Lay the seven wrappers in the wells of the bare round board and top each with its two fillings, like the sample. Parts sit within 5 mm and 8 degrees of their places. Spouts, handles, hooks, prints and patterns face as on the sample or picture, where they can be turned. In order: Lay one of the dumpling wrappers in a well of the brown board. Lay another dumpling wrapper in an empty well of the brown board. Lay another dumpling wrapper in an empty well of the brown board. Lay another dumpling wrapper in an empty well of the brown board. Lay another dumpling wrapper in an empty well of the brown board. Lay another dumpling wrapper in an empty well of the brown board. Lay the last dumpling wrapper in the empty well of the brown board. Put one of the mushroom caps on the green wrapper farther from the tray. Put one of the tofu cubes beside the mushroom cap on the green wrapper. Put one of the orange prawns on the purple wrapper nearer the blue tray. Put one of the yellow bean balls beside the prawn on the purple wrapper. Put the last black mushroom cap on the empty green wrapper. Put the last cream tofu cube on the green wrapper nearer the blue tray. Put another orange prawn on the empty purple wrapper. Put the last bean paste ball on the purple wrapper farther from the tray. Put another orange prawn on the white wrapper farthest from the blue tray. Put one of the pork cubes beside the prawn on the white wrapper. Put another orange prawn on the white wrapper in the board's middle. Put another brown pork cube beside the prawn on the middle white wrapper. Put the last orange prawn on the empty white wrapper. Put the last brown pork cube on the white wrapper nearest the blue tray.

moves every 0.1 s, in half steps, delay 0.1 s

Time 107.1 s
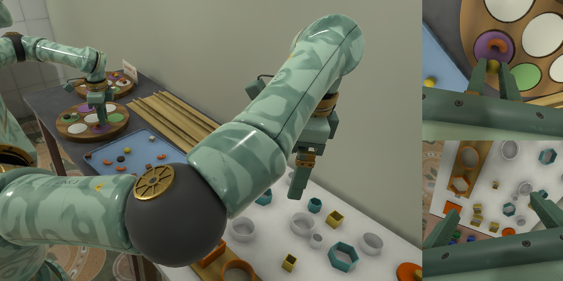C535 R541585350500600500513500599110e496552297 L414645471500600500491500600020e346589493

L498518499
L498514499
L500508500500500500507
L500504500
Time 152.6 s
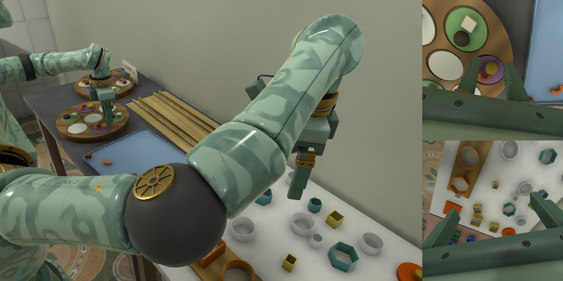C535 R541585350500600500513500599110e496552297 L419642467500600501559501419036e354604490

L528500371497436500500e583480493
L527502372497438500500e591478486
L524512385500442500500e589488479
L520522405500450500500
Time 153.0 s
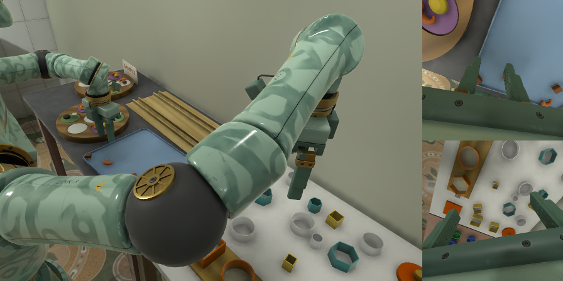C535 R541585350500600500513500599110e496552297 L425643441500600501588501453036e372600488

L515528431498462499500
L510528457498474499500
L504518478498486499500
hold
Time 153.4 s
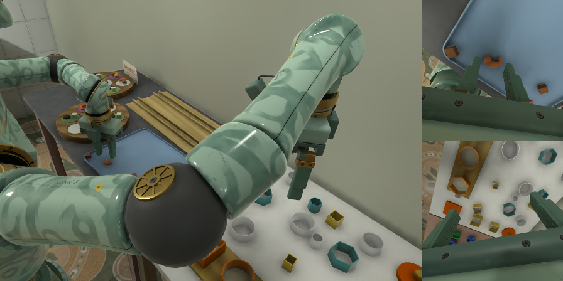C535 R541585350500600500513500599110e496552298 L427649430500600500596500473036e380602484

hold
hold
L499510502500502500500
L499520502500504500500
L500524500
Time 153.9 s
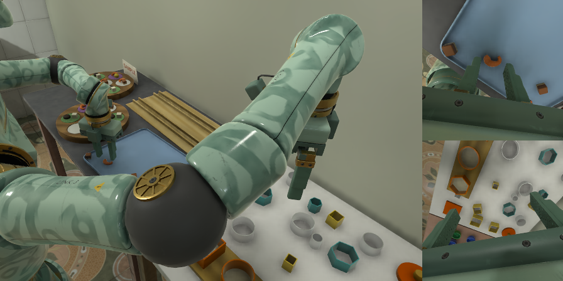C535 R541585350500600500513500599110e496552297 L427650430500600500596500472036e379604484

L500520500
L498516499
L500510500
L500504500
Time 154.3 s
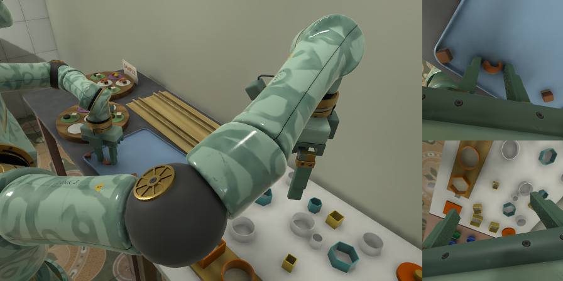C535 R541585350500600500513500599110e496552297 L427654430500600500596500471036e379607483

hold
hold
L498498499500500500497
L498498499500500500496
hold
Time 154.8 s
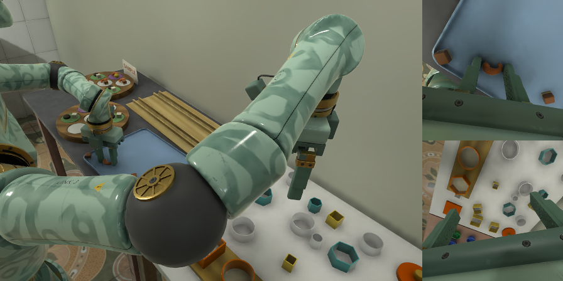C535 R541585350500600500513500599110e496552297 L427655430500600500596500471032e379607483

L500500500500500500497
hold
hold
hold
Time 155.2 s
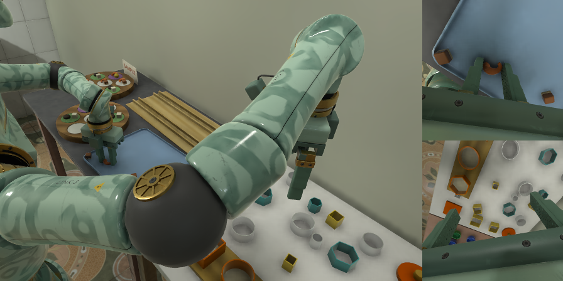C535 R541585350500600500513500599110e496552297 L427655430500600500596500471029e379607483

hold
hold
L498500499500500500497
L498500499500500500496
L498500499500500500509
L500500500500500500497
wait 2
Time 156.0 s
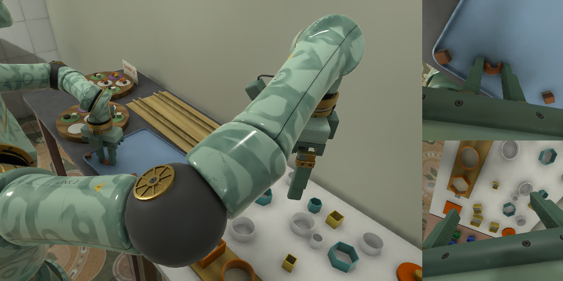C535 R541585350500600500513500599110e496552297 L427655430500600500596500471028e379607483

hold
L498498499500500500509
L498498499500500500509
L498500499500500500497
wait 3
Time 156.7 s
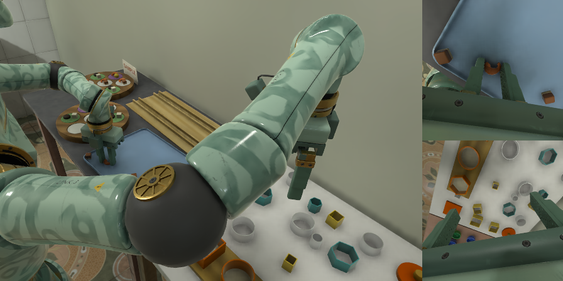C535 R541585350500600500513500599110e496552297 L427655430500600500596500471025e379607483

hold
L500484500
L499466502500502500500
L496448509501508498500
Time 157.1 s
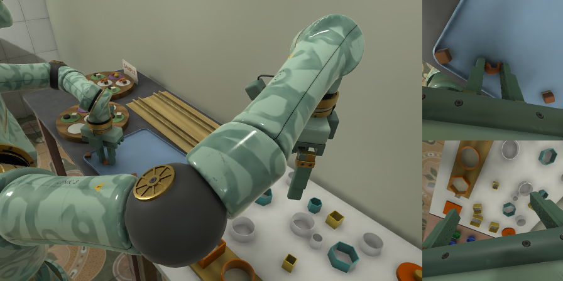C535 R541585350500600500513500599110e496552297 L427652430500600500596500471025e379604484

L487440520500518500500
L471452548500530500500e452478524
L459470574500542500500e419500527
L448486591500554500500e399514524
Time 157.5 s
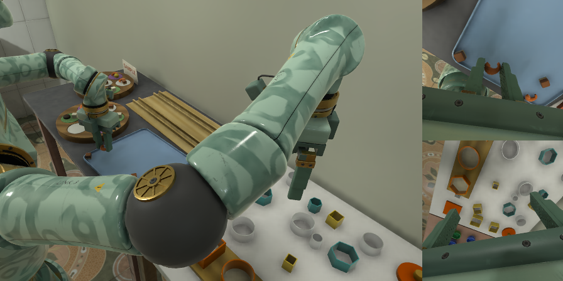C535 R541585350500600500513500599110e496552297 L423642438501600500589500455025e370599489

L443496598500560500500
L443500602500562500500
L441500604502564501500
L443502602502564501500
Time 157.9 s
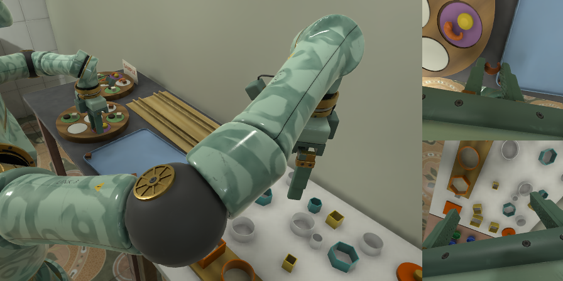C535 R541585350500600500513500599110e496552297 L412641459501600500561499421025e346602491

L444504600502562501500
L448506591500558500500e427514484
L455510579500552500500
L466514557502540501500
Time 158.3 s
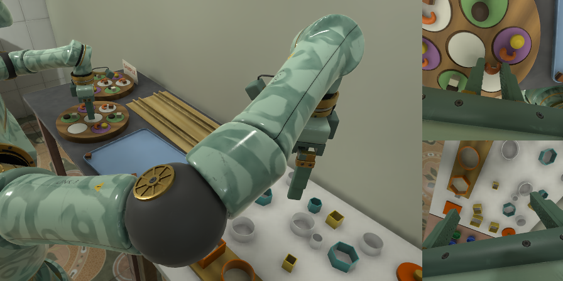C535 R541585350500600500513500599110e496552297 L401642479501600499521499402025e330605488

L478514539503528500500
L487508520
L495502506502504501500
hold
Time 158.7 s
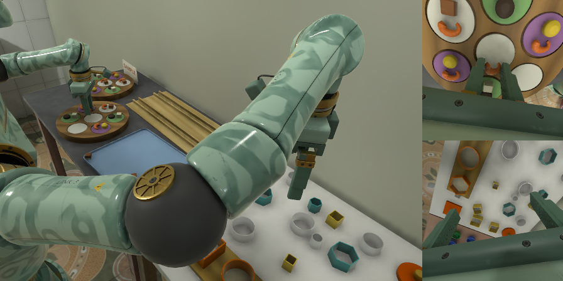C535 R541585350500600500513500599110e496552297 L396644487500600500504500400025e326606487

hold
L501508498500492500500
L500518497500488500500
L500520497498492499500
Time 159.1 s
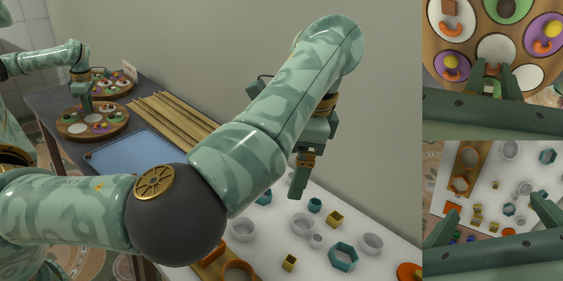C535 R541585350500600500513500599110e496552297 L397645487500600500507500400025e326607487

L500518497498496499500
L500514500
L500508500500500500513
L500502500
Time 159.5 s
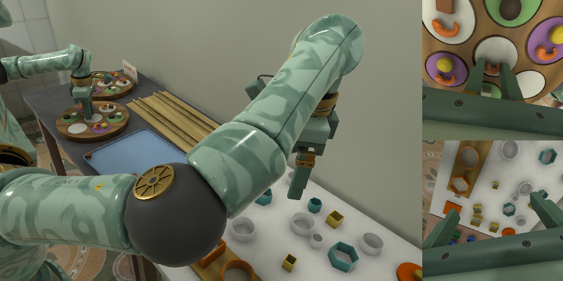C535 R541585350500600500513500599110e496552297 L397649487500600499510499400025e326608486

hold
hold
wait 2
L498484499
L501468496
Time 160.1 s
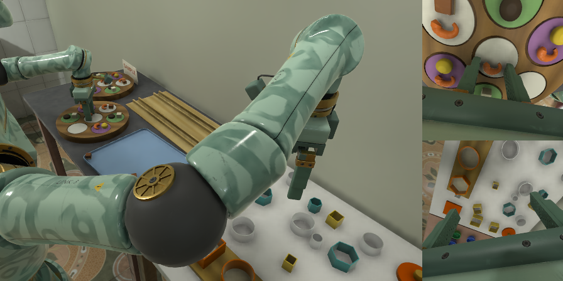C535 R541585350500600500513500599110e496552297 L397649487500600499510499400038e326608486

L516464479
L530470460502498501484
L546482440502496501500
L555492424500494500500
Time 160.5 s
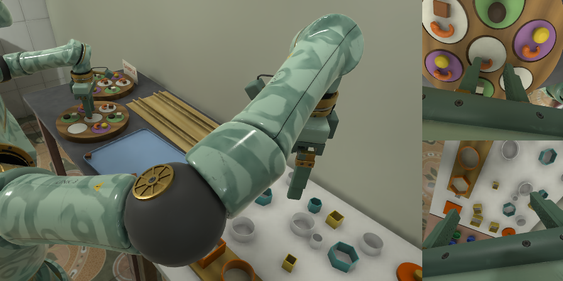C535 R541585350500600500513500599110e496552297 L401642481500600501511501401022e334605489

L563496414500492500500
L566498410500490500500
L570500408498492499500e604506496
L570500408498492499500e607506488
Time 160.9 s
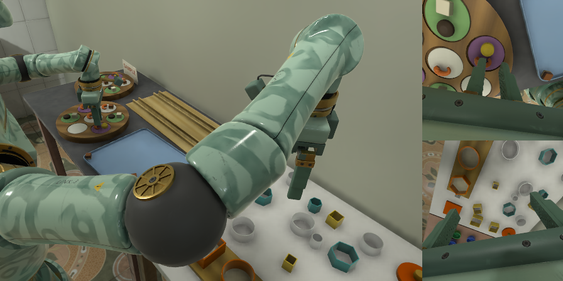C535 R541585350500600500513500599110e496552297 L415642462500600501517501401022e354606490

L567498408500490500500e609500482
L567498408500490500500
L569498406498492499500
L569498406500492497500
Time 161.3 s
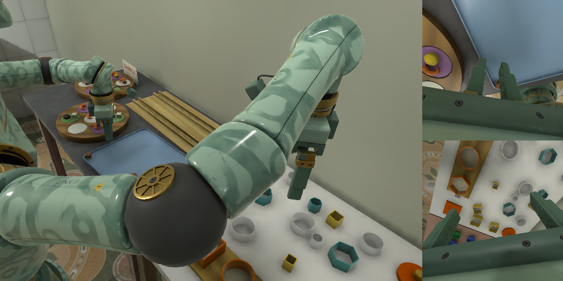C535 R541585350500600500513500599110e496552297 L430642442499600501523501403022e378604484

L567500408500490497500e597498448
L568504411498490499500e589504439
L561514420498492499500e574512438
L549524432498494499500
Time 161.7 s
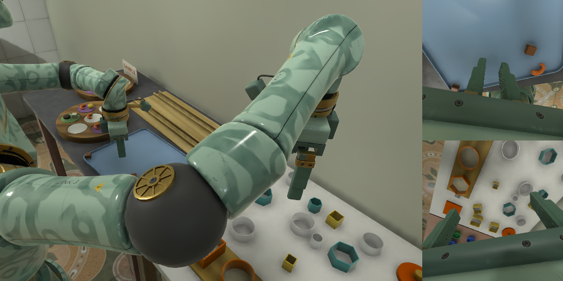C535 R541585350500600500513500599110e496552297 L444643423499600501530501404022e398604472

L534528453498494499500
L522526471
L511516486
hold
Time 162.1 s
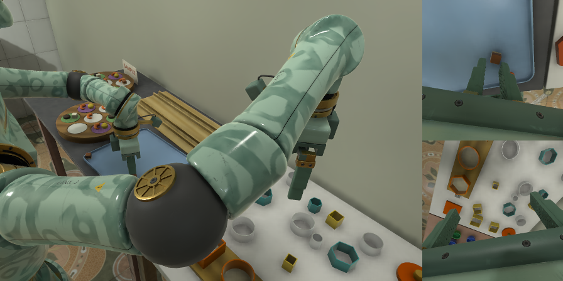C535 R541585350500600500513500599110e496552297 L451648414499600500533501406022e403608465

hold
hold
hold
L500508503500502500500
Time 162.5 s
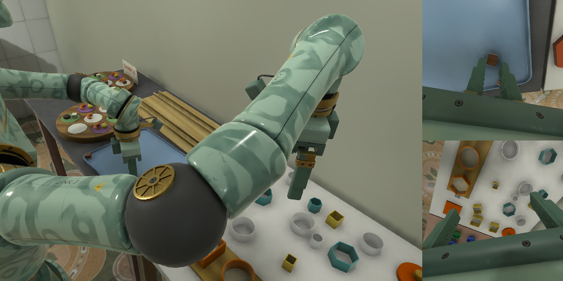C535 R541585350500600500513500599110e496552297 L451648413500600500533500406022e403608465

L499516504500506500500
L500518503
L500516500
L498512499
